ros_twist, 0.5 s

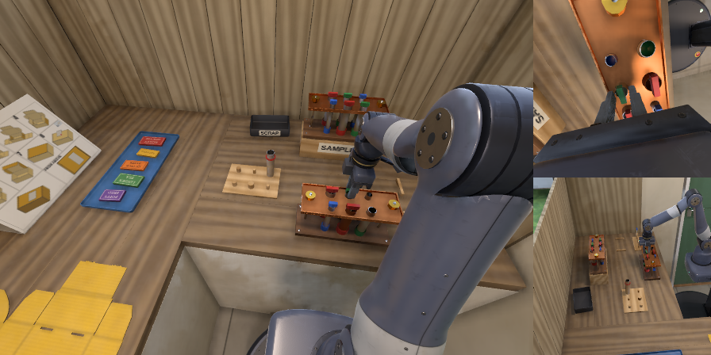R 490 -11 159, -1 0 -100, -100 -3 1, 26. Base. Camera 19 166 702, 66 11 -74, 17 -99 0

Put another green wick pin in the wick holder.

twist: {linear: {x: 0.002, y: -0.003, z: -0.001}, angular: {x: 0.00, y: 0.00, z: 0.00}}
gripper: {position: 0.026}
cmd_vel: {linear: {x: 0.000, y: 0.000}, angular: {z: 0.000}}
